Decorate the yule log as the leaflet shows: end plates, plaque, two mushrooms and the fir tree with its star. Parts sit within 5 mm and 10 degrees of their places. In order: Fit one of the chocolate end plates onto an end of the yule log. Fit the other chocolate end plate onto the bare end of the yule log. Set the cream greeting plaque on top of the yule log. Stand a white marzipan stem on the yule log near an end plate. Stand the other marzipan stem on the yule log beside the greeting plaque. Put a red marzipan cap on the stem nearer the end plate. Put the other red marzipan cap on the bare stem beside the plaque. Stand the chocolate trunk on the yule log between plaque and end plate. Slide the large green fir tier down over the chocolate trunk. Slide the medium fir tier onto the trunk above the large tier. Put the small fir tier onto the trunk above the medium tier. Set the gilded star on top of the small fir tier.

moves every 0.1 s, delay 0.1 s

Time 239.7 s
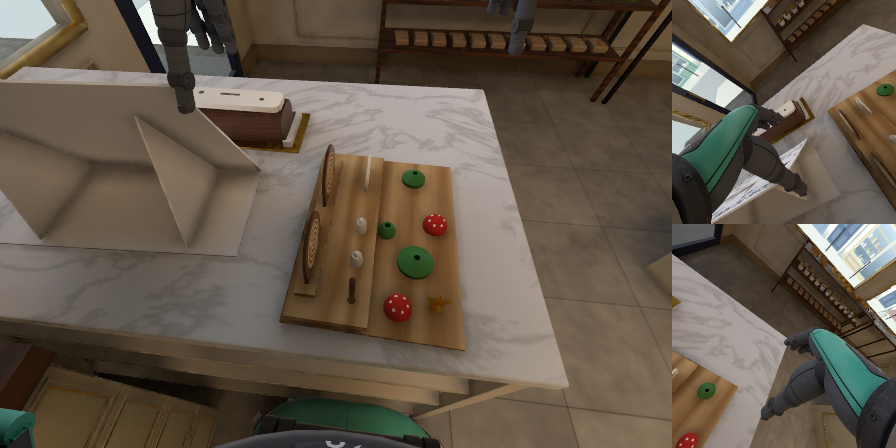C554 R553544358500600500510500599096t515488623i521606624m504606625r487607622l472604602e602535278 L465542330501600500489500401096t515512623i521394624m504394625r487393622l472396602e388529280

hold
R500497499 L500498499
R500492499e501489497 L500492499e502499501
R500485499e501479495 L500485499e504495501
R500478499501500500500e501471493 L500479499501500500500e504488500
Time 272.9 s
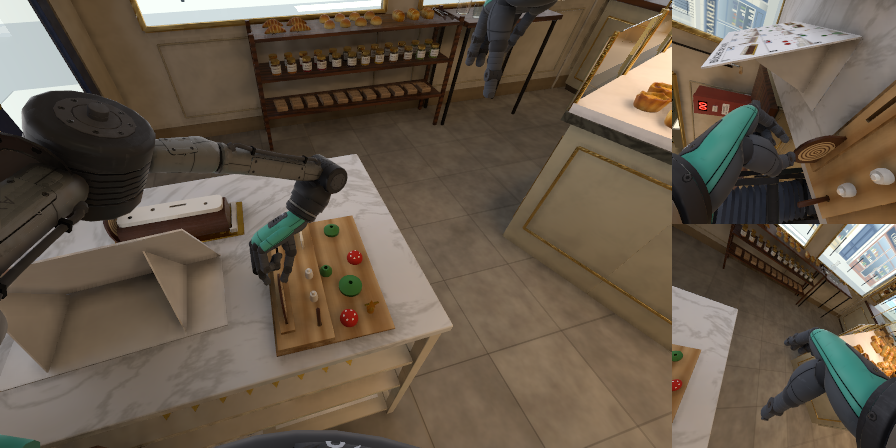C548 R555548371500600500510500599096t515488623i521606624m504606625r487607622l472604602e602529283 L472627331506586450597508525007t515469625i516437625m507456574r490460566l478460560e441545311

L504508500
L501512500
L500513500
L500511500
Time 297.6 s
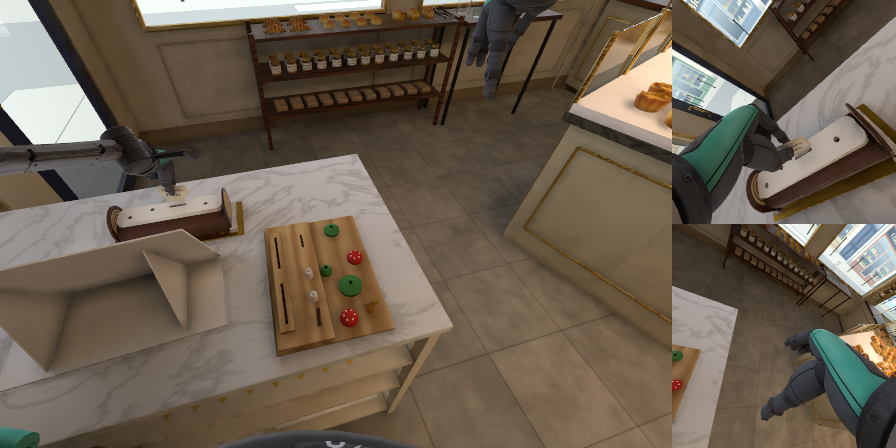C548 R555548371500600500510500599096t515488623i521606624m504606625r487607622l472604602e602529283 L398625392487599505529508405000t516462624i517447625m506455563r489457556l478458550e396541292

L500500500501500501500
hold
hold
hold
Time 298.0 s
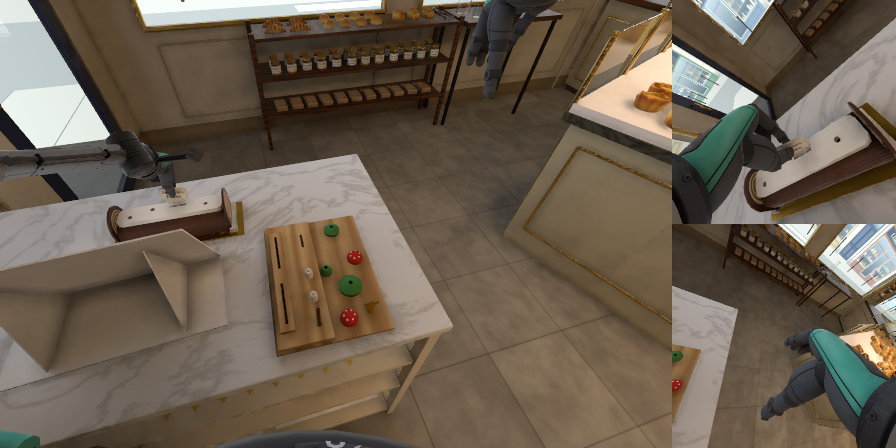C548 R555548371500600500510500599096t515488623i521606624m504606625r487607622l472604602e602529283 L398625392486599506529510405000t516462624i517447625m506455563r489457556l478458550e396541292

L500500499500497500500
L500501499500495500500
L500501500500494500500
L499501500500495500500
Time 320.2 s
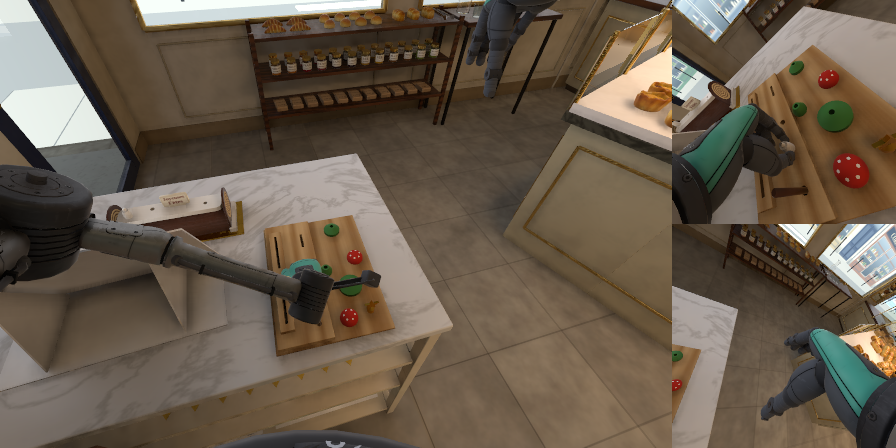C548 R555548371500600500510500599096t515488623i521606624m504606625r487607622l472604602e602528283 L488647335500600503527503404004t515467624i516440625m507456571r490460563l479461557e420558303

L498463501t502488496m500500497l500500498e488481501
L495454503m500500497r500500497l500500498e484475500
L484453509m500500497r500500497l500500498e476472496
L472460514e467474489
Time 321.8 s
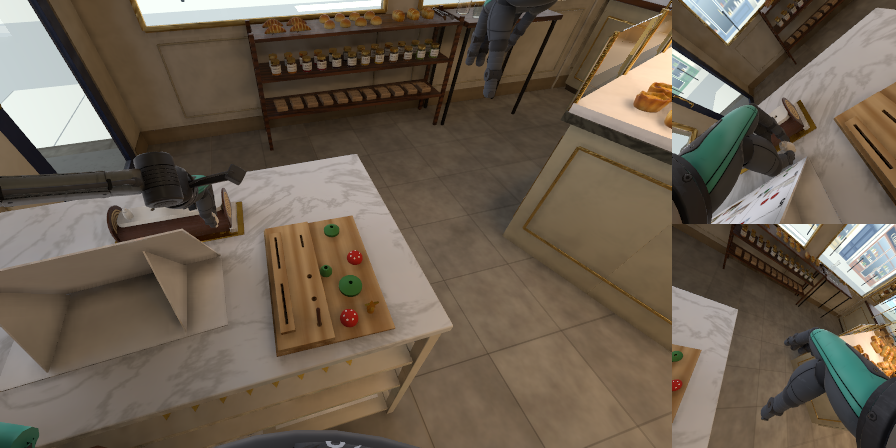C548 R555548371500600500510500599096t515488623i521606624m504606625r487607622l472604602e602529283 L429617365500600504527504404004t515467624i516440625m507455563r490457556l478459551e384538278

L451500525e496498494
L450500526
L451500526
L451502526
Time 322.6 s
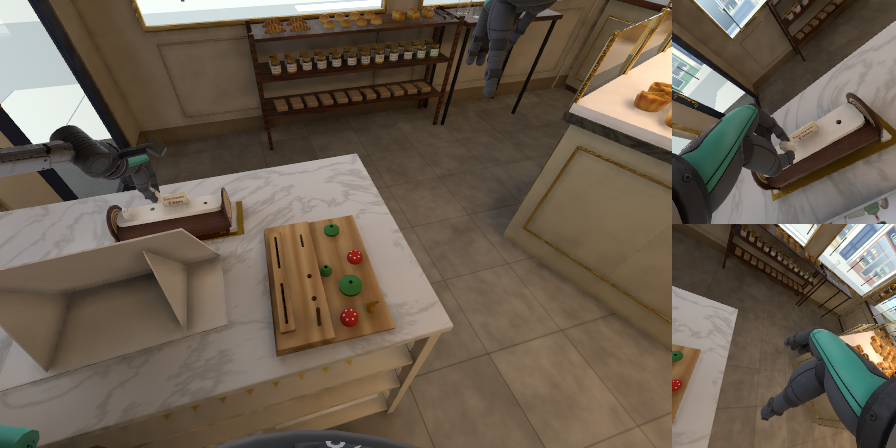C548 R555548371500600500510500599096t515488623i521606624m504606625r487607622l472604602e602528283 L389620385500600504527503404004t515467624i516440625m507455563r490457556l478459551e387539282

L474524514
L487522507e513510513
L497514502
L500505500
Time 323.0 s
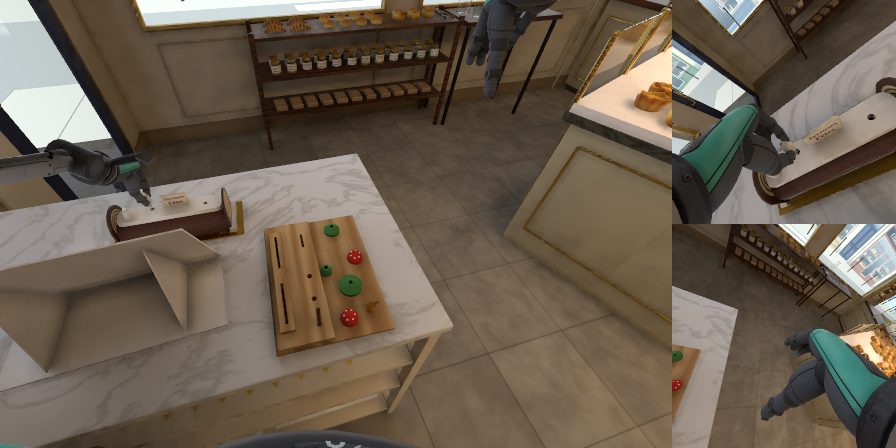C548 R555548371500600500510500599096t515488623i521606624m504606625r487607622l472604602e602528283 L382629389500600504527504404004t516467624i516440625m507455563r490457556l478459551e392544287

hold
hold
hold
hold
L500501500500500501500
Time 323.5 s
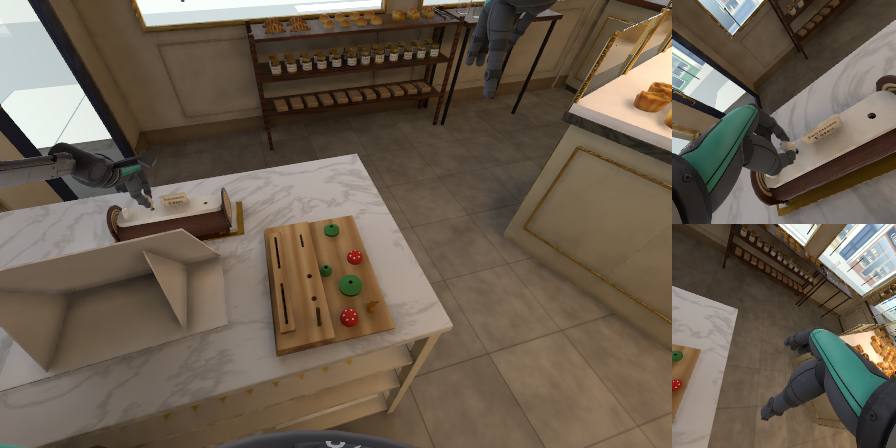C548 R555548371500600500510500599096t515488623i521606624m504606625r487607622l472604602e602528283 L382629389500600504527504404004t516467624i516440625m507455563r490457556l478459551e392544287

L500502499501500502500
L500502499
L500501499
L500501500
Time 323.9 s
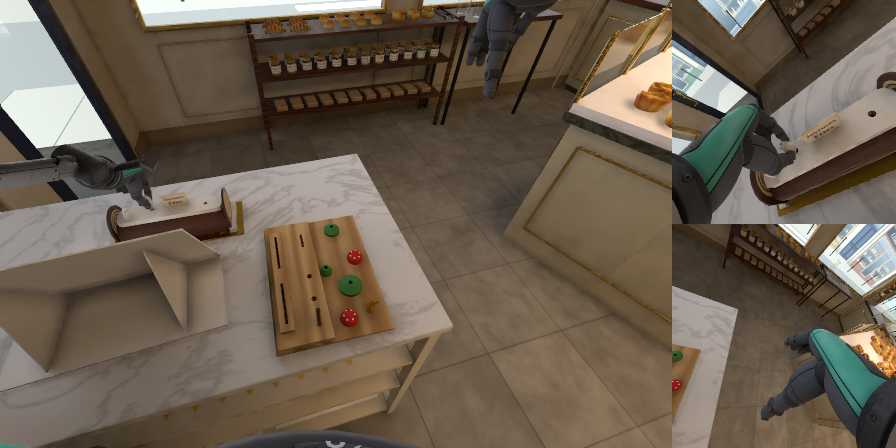C548 R555548371500600500510500599096t515488623i521606624m504606625r487607622l472604602e602528283 L382630388498600505527505404004t516467624i516440625m507455563r490457556l478459551e392544287

L500502500
L500502500
L500502500
L500503500
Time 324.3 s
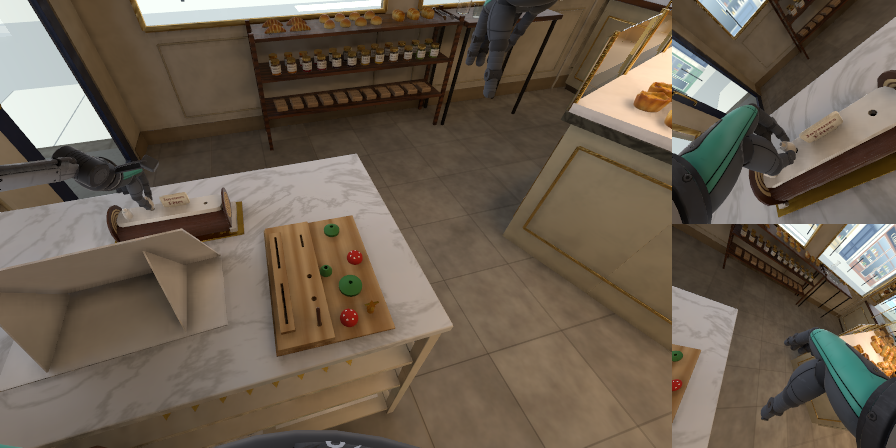C548 R555548371500600500510500599096t515488623i521606624m504606625r487607622l472604602e602528283 L382631388498600505527505404004t516467624i516440625m507455563r490457556l478459551e392545288

L500504500
L500504500
L500503500
L500503500
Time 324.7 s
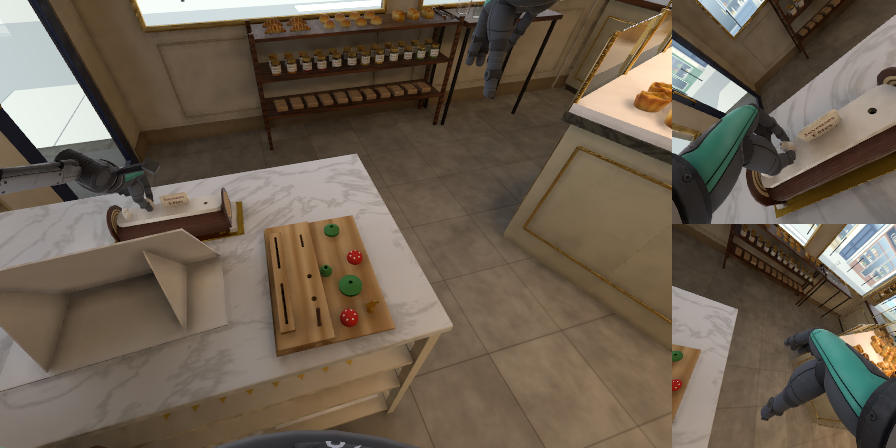C548 R555548371500600500510500599096t515488623i521606624m504606625r487607622l472604602e602528283 L382633389498600505527505404004t516467624i516440625m507455563r490457556l478459551e393546288

hold
L501502500
hold
hold
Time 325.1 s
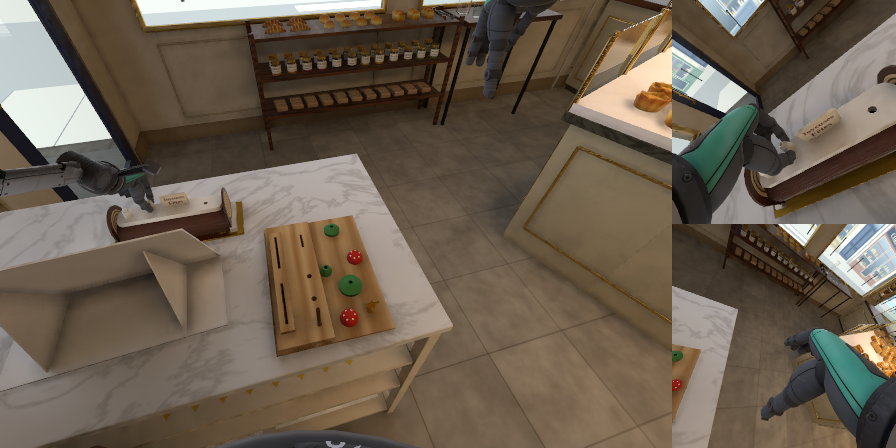C548 R555548371500600500510500599096t515488623i521606624m504606625r487607622l472604602e602528283 L382634389498600505527505404004t516467624i516440625m507455562r490457556l478459551e393546289

hold
Lt501491497i501508498
Lt500497499i500503499
Lt500501500i500499500
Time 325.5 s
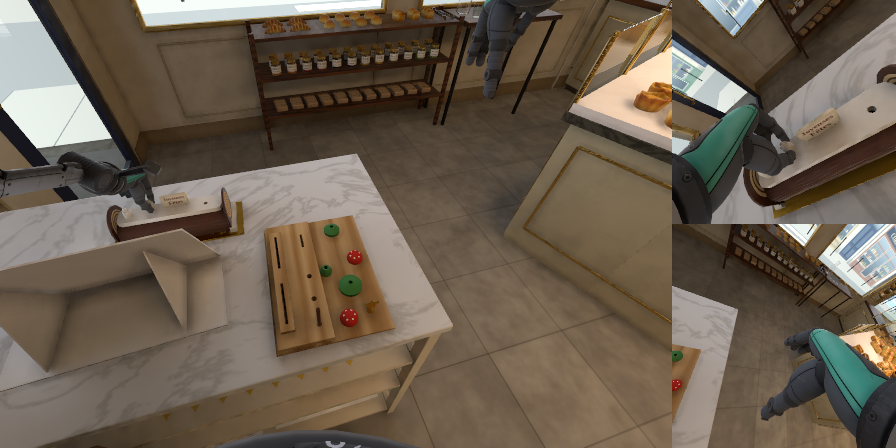C548 R555548371500600500510500599096t515488623i521606624m504606625r487607622l472604602e602528283 L382634389498600505527505404005t516467624i516440625m507455562r490457556l478459551e393546288

Lt500501500i500499500
Lt500502500i500498500
Lt500502500i500498500
Lt500506500i500495500m500500502r500501501l500501501
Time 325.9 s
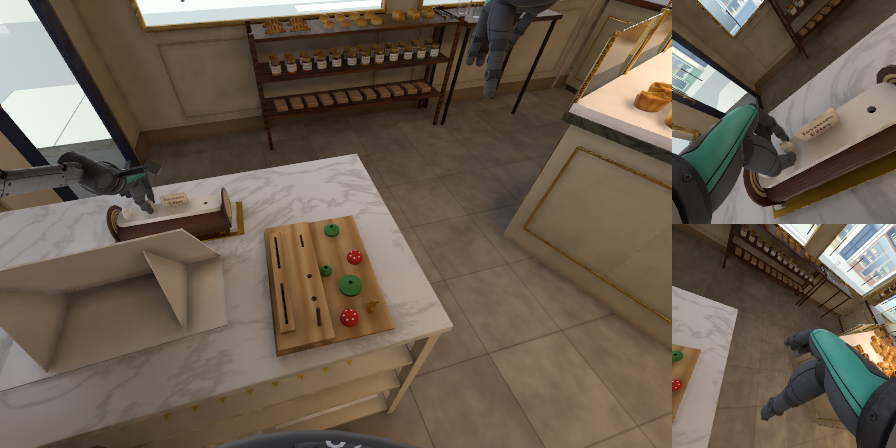C548 R555548371500600500510500599096t515488623i521606624m504606625r487607622l472604602e602528283 L382634389498600505527505404009t516470624i516437625m507455562r490457556l478459551e393546288

Lm500501506r500503503l501503503
Lm500502507r500502506l501502505
Li499498500m499501507r500501504
Lm499500506r500500503l500500503
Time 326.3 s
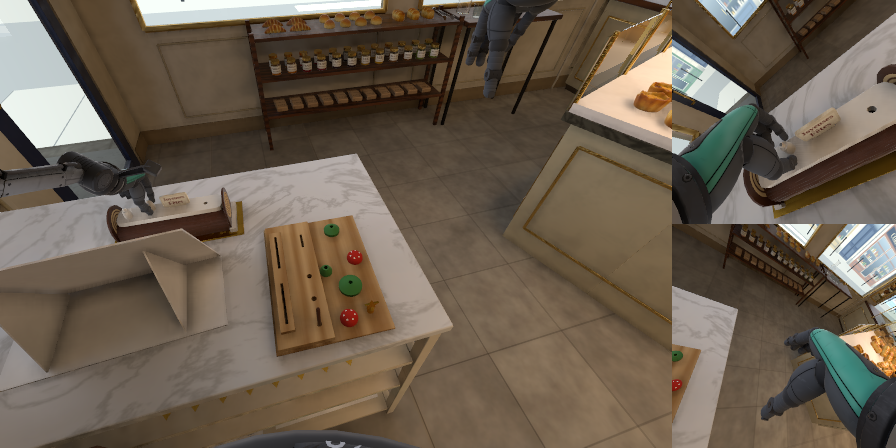C548 R555548371500600500510500599096t515488623i521606624m504606625r487607622l472604602e602528283 L382634389498600505527505404015t515475624i516433625m507457570r490460561l479461555e393546288

Lm500500502r500500502
L500497499m500500502r500500502l500500502
L500488499m500500502r500500502
L502477499t500503500i500497500r500500502l501500502
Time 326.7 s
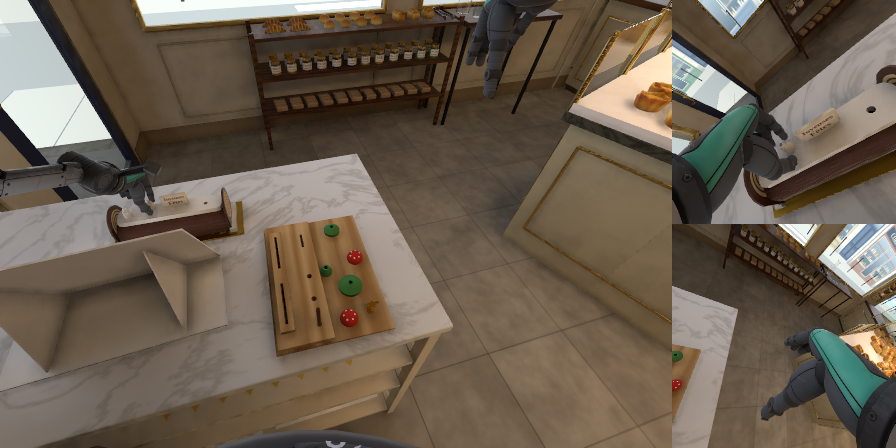C548 R555548371500600500510500599096t515488623i521606624m504606625r487607622l472604602e602528283 L382632388498600505527505404016t515475624i515432625m506457573r490460563l478461557e393545288

L514469497t500509500i500491500r500500502
L529469494499500500500t500511500i500489500r500500502l500500502
L544478491l500500501
L553488489499501500500e497489497
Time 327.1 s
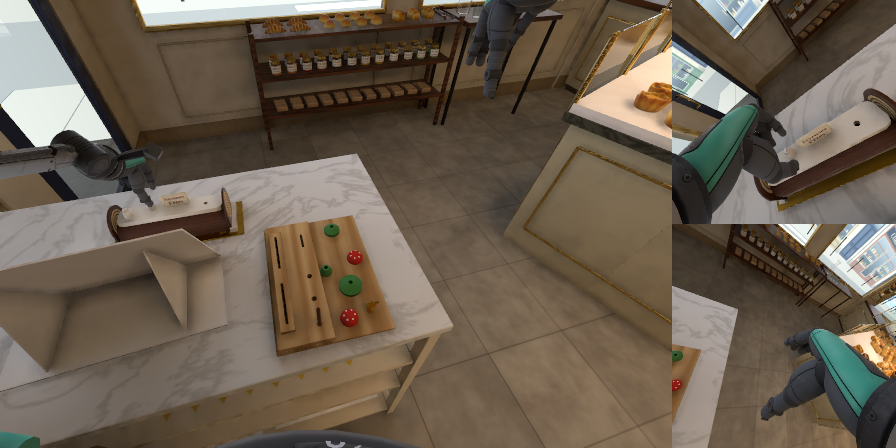C548 R555548371500600500510500599096t515488623i521606624m504606625r487607622l472604602e602528283 L392621387498600505527505404031t515485624i515421625m506457574r490460565l479461559e388539284

L558497488
L558499489
L558501489499500499500
L558500489
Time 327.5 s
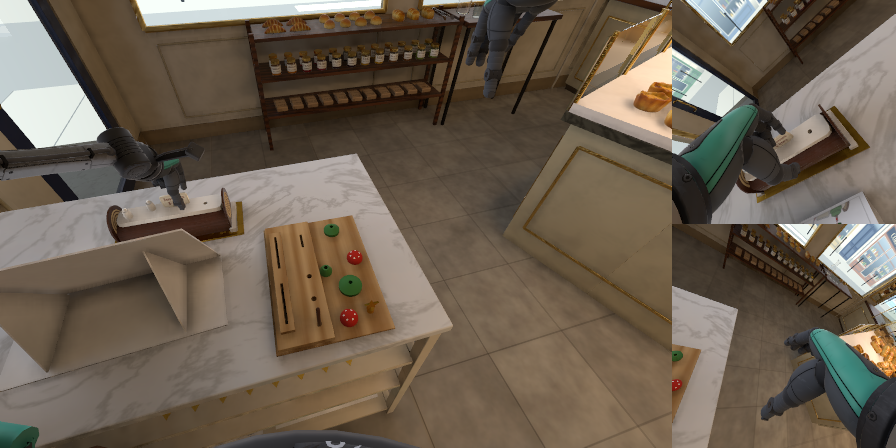C548 R555548371500600500510500599096t515488623i521606624m504606625r487607622l472604602e602528283 L415620382498600504526504404033t515486624i515420625m506457574r490460566l479461559e390538285

L558500488e512499513
L558499488499501500500e515498516
L557500488e518498518
L557501489e521503519
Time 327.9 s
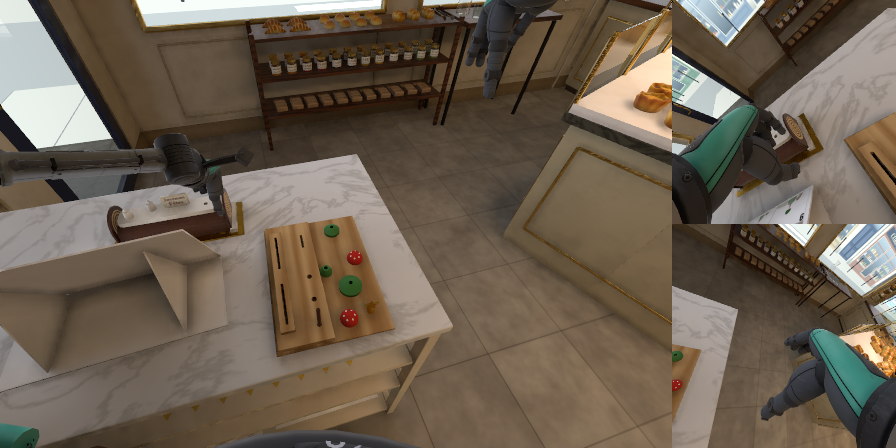C548 R555548371500600500510500599096t515488623i521606624m504606625r487607622l472604602e602529283 L439620378499600503525503403033t515486624i515420625m506457574r490460566l479461559e395538292

L557500489499500499500e525502521
L558501489e527502521
L557504488e530504521
L557505489499501500500e534507521
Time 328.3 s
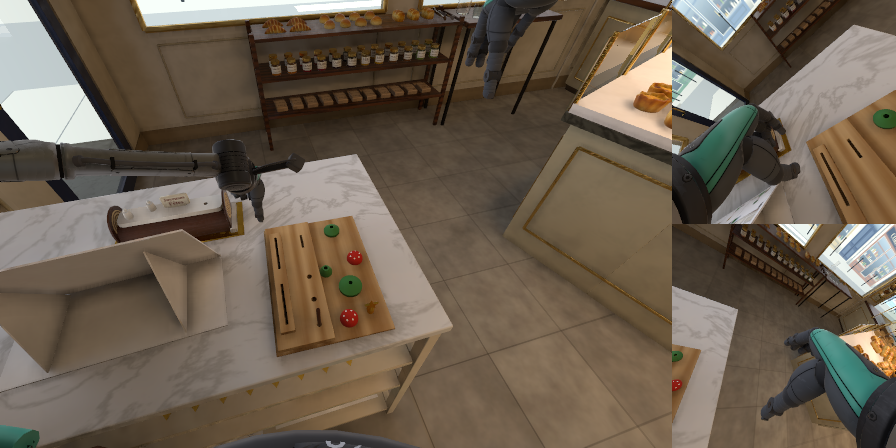C548 R555548371500600500510500599096t515488623i521606624m504606625r487607622l472604602e602529283 L462621373500600502526502403033t515486624i515420625m506457574r490460566l479461559e406539300

L557505489e534507518
L556508489e539508518
L556510489e542511516
L555514489e543513513
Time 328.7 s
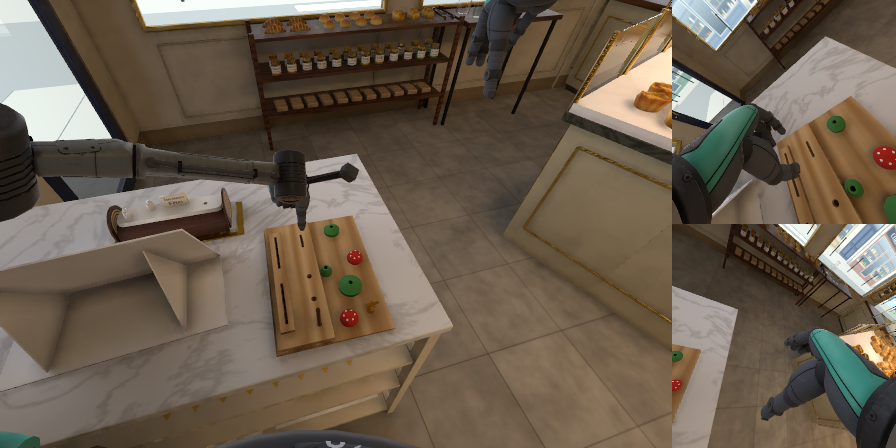C548 R555548371500600500510500599096t515488623i521606624m504606625r487607622l472604602e602528283 L485624369500600501525501403033t515486624i515420625m506457574r490460566l479461559e421542307

L554519490500501499500e545516510
L551525491
L544532492
L536537493
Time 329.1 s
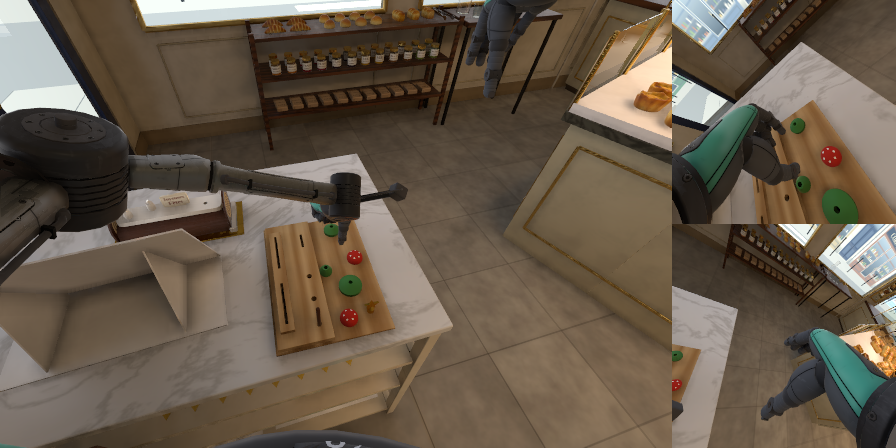C548 R554548371500600500510500599096t515488623i521606624m504606625r487607622l472604602e602528283 L505634365500600500524500403033t515486624i515420625m506457574r490460566l479461559e439550310

L522536496
L510529498e518515495
L502516500
L500505500500501500500
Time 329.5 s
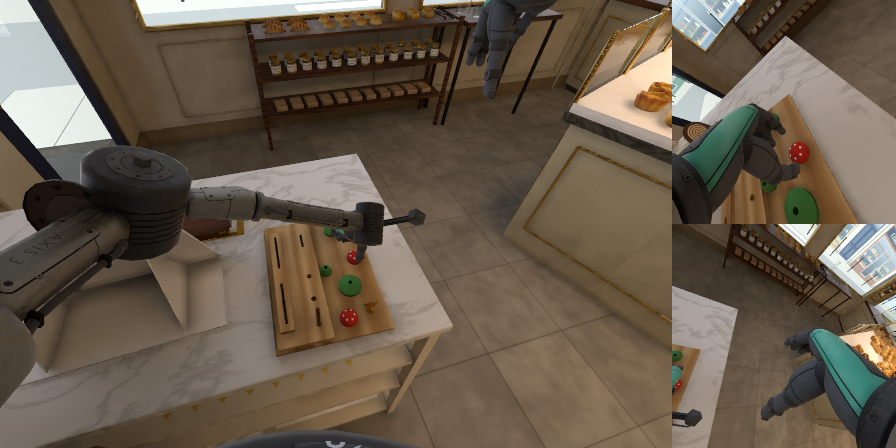C548 R554548371500600500510500599096t515488623i521606624m504606625r487607622l472604602e602528283 L512646364500600500525500403033t515486624i515420625m506457574r490460566l479461559e448558308

hold
hold
hold
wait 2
L500507499500499499500
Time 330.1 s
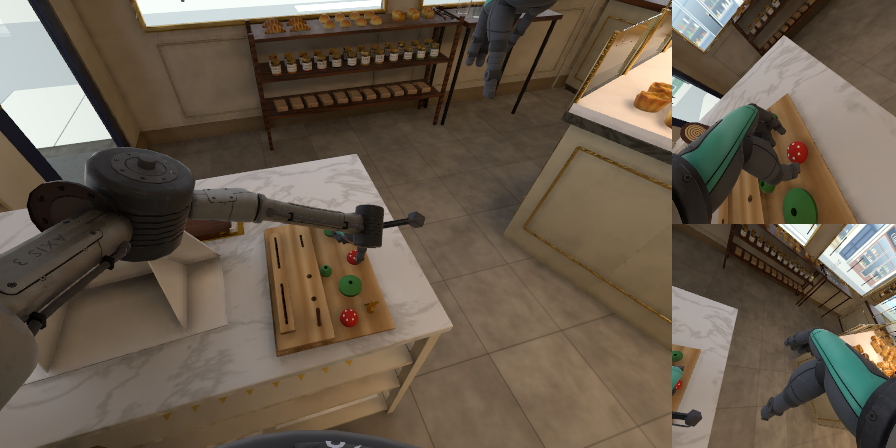C548 R555548371500600500510500599096t515488623i521606624m504606625r487607622l472604602e602529283 L511646364500600500524500403033t515486624i515420625m506457574r490460566l479461559e448558308

L501513499499499498500
L501516498
L501513499
L500509499
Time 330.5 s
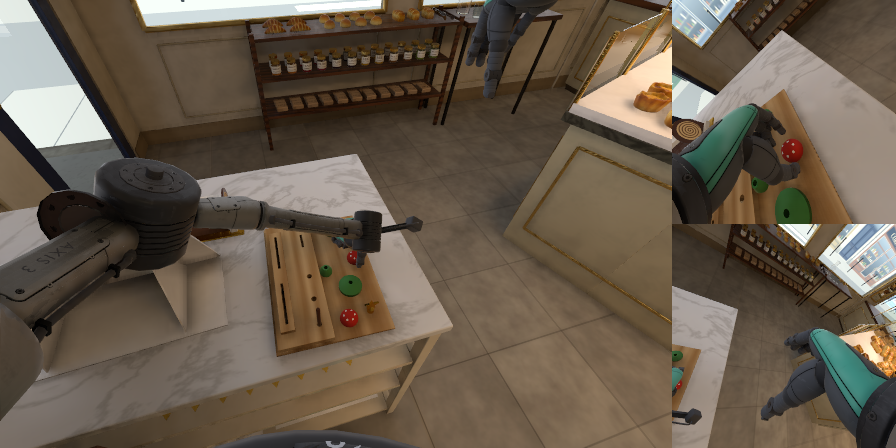C548 R555548371500600500510500599096t515488623i521606624m504606625r487607622l472604602e602529283 L512652364502600499525498403033t515486624i515420625m506457574r490460566l479461559e450561307

hold
hold
Li500499500
hold
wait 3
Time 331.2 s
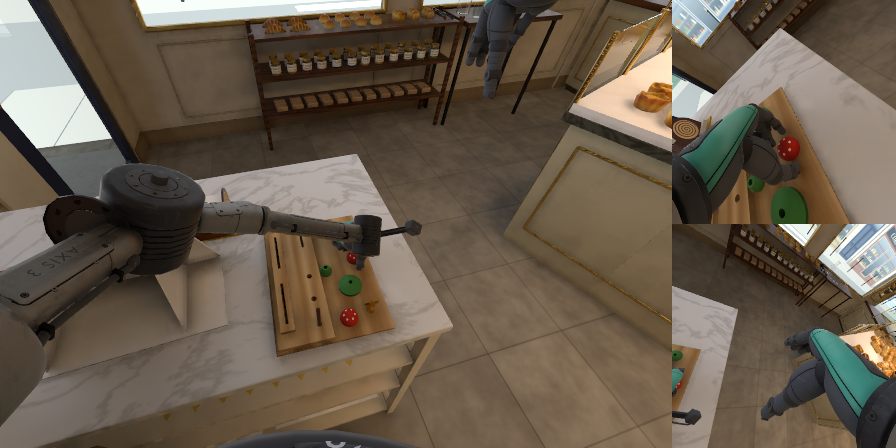C548 R555548371500600500510500599096t515488623i521606624m504606625r487607622l472604602e602529283 L512653364502600499525499403033t515487624i515420625m506457574r490460566l479461559e450562307

Lt500497500i500503500
Lt500495500i500505500
hold
Lt500496500i500505500
Lt500496500i500505500
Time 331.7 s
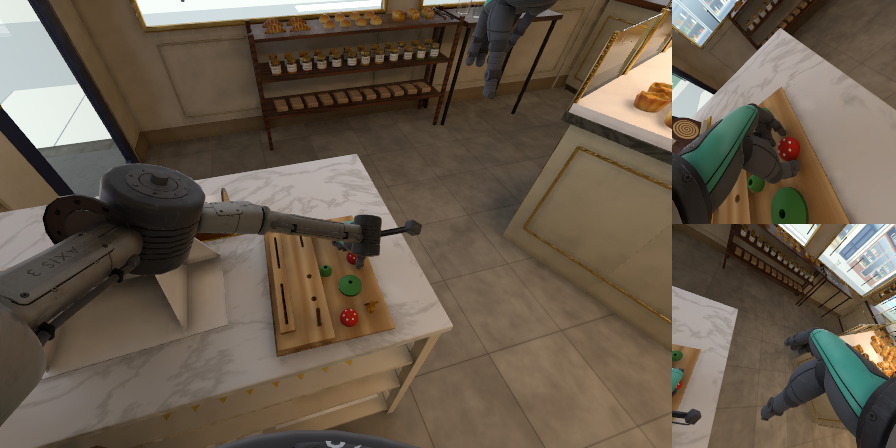C548 R555548371500600500510500599096t515488623i521606624m504606625r487607622l472604602e602529283 L512653364502600499525499403027t515482624i515424625m506457574r490460566l479461559e450562307

hold
Lt500496500i500504500
Lt500496500i500504500
Li500505500
Lt499498500i500502500
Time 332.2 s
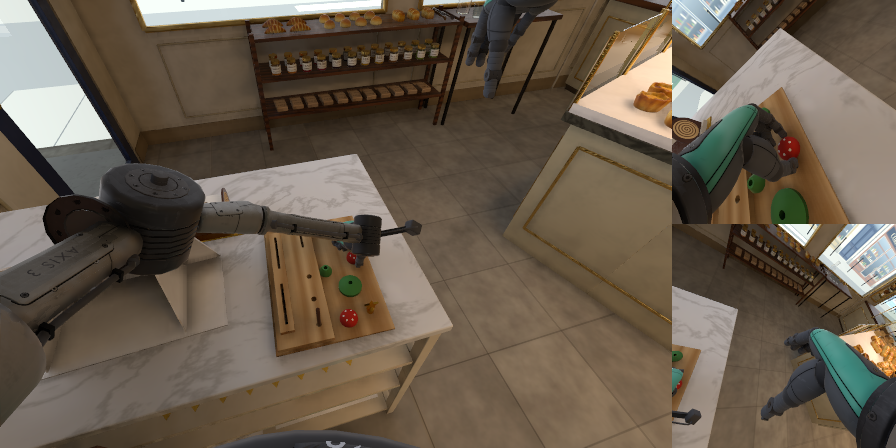C548 R555548371500600500510500599096t515488623i521606624m504606625r487607622l472604602e602529283 L512653364502600499525499403021t516478625i515428626m506457574r490460566l479461559e450561307

L500498500t500497499i501504499m500500498r500500498l500499498
L499489500t500495499i501506499m500500497r500500497
L497477501m500500497l501500497
L490464501t500495499i500505499m500500497r500500497l501500498e479477508
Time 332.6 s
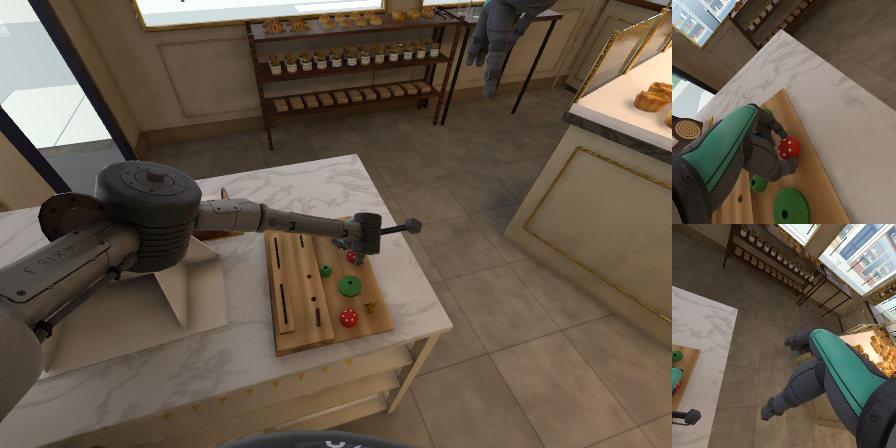C548 R555548371500600500510500599096t515488623i521606624m504606625r487607622l472604602e602529283 L511648364502600499525499403020t515478624i516430625m506457572r490460563l479460557e448559308

L480457502m500500497r500499498l500500498e470471508
L468457504e461471505
L459462505e456474500
L452470505e455478496
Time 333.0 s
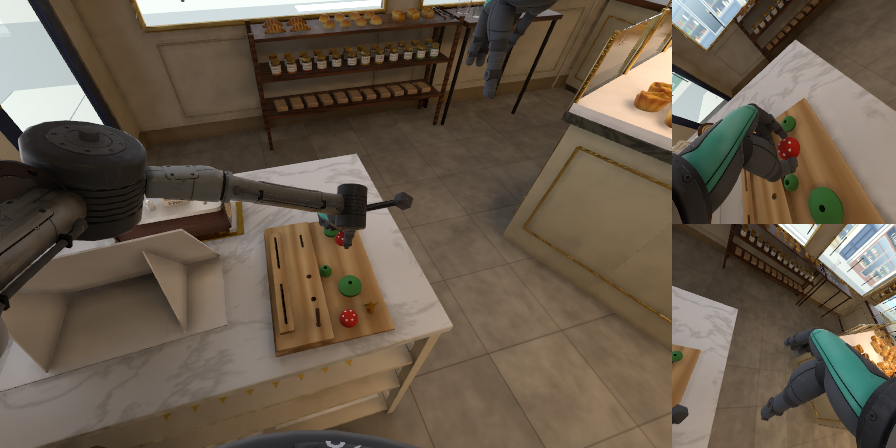C548 R555548371500600500510500599096t515488623i521606624m504606625r487607622l472604602e602529283 L500632365502600500524499403019t515478624i515430625m506457569r490459561l478460555e433548310

L448475506500499500500e453479491
L446481506
L445484507
L445487507
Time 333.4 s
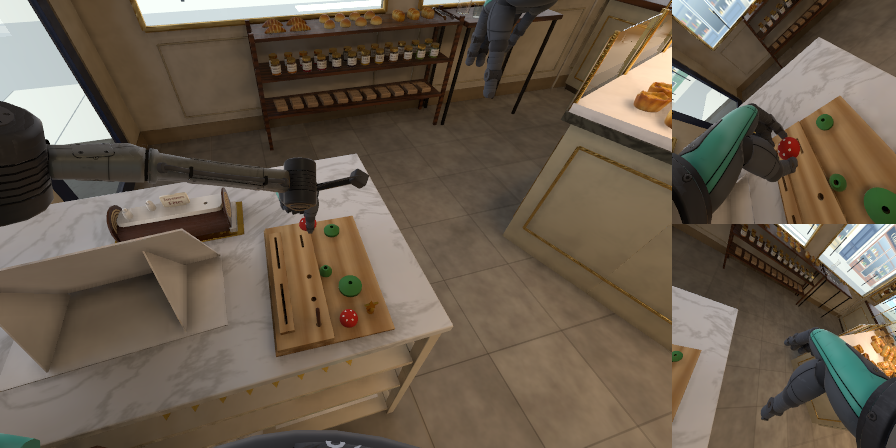C548 R555548371500600500510500599096t515488623i521606624m504606625r487607622l472604602e602529283 L479623368502600500525500403019t515478624i515430625m506457569r490459561l478460555e415542305

L444489507e461490479
L444492507e466491479
L443494507e469493478
L443496508t501495500r500500499e471495477
